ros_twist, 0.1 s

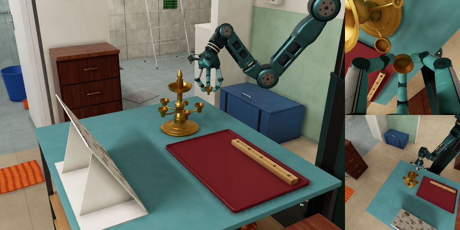R 506 -70 176, 0 6 -100, -93 -36 -3, 34, tips 0 -25 151, 22 13 152, -22 13 151. Base. Camera 809 1338 677, -9 -91 -40, -99 11 -1

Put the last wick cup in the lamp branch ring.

twist: {linear: {x: 0.178, y: -0.170, z: -0.037}, angular: {x: 0.03, y: -0.02, z: -0.75}}
gripper: {position: 0.019}
thumb: {thumb_x: 0.000, thumb_y: 0.000, thumb_z: 0.000}
index: {index_x: 0.000, index_y: 0.000, index_z: 0.000}
middle: {middle_x: 0.000, middle_y: 0.000, middle_z: 0.000}
cmd_vel: {linear: {x: 0.000, y: 0.000}, angular: {z: 0.00}}
